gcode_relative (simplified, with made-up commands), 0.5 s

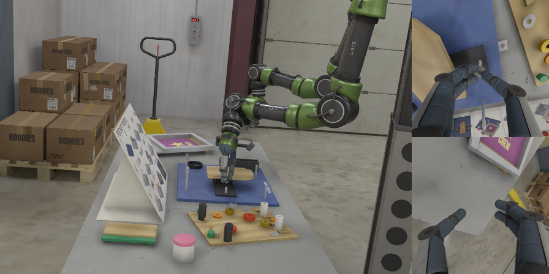R 522 -415 140, 46 -21 -86, 79 -35 50, 52, tips 0 -35 145, 12 34 146, -12 34 147. L 441 182 76, -1 1 -100, 0 100 1, 4, tips 0 10 146, 12 -11 147, -12 -11 147. Base. Camera 101 1660 587, 26 -93 -24, -95 -29 8

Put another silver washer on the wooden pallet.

T1 G91 G1 X0.0 Y0.0 Z0.0 A0.0 B0.0 C0.0 S52.5
T2 G91 G1 X-1.7 Y0.2 Z-3.5 A-0.2 B-0.4 C0.0 S0.0
